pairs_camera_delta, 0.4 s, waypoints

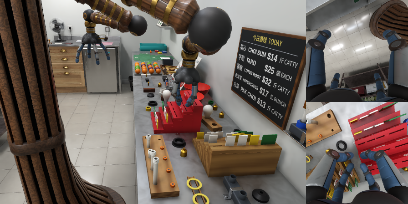R 156 -3 1071, -5 92 40, 86 -16 48, 36, tips 0 -28 179, 28 0 179, 0 28 179, -28 0 179. L -420 -302 1504, -2 92 39, 50 35 -79, 195, tips 0 110 179, 110 0 179, 0 -110 179, -110 0 179. Base. Camera 602, 2 -92 -39

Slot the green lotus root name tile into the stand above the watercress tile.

R: position x=+118 y=+9 z=-33 rotation rx=-1.0 ry=+28.4 rz=+11.3 grip=-1 thumb thumb_x=+0 thumb_y=+0 thumb_z=+0 index index_x=+0 index_y=+0 index_z=+0 middle middle_x=+0 middle_y=+0 middle_z=+0 ring ring_x=+0 ring_y=+0 ring_z=+0 | L: position x=+0 y=+0 z=+0 | base forward=+0 left=+0 turn_left=+0.0
